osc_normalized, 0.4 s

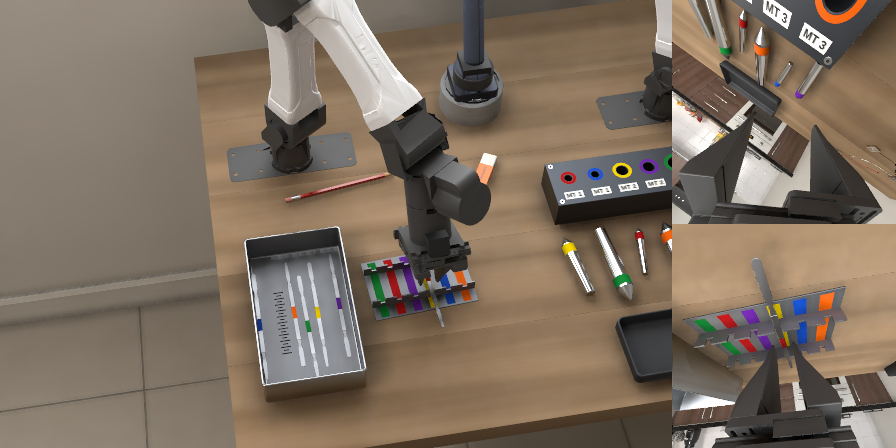R 330 -137 23, 43 3 -90, -7 100 0, 22. L 310 329 108, 62 -29 -73, -9 90 -43, 75. Camera 1182 -359 1363, -58 6 -81, 15 99 -3

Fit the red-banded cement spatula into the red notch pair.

[0.004, 0.002, -0.011, 0.000, 0.000, 0.000, 0.41, 0.000, 0.000, 0.000, 0.000, 0.000, 0.000, -1.00]
